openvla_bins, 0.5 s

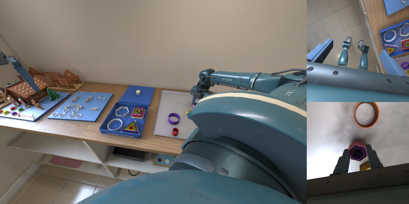R 284 19 673, 0 77 64, 69 46 -56, 38. L -385 -15 262, 0 77 64, 70 -46 55, 110. Base. Head -46 40. Camera 480, 0 -77 -64

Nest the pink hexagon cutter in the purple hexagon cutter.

128 128 128 128 128 128 123 128 128 128 128 128 128 255 128 128 128 128 128
